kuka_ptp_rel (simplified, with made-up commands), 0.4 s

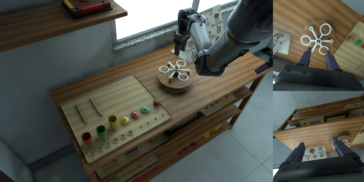R joints -35 19 -15 135 -12 -71 17, 288 -158 272, 40 14 -91, -34 94 0, 94. L joints 23 -2 -14 74 28 -96 21, 552 178 237, 1 0 -100, -57 82 0, 47. Torso joints 696. Base. Camera -324 625 923, 67 -15 -73, -22 -98 0

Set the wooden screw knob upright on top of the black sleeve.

R: PTP_REL {A1 -0.02, A2 0.19, A3 -0.13, A4 0.02, A5 0.20, A6 0.05, A7 0.03}
L: PTP_REL {A1 -12.01, A2 1.96, A3 6.29, A4 11.27, A5 -6.80, A6 5.50, A7 -12.74}
L: GRIP(54.4)
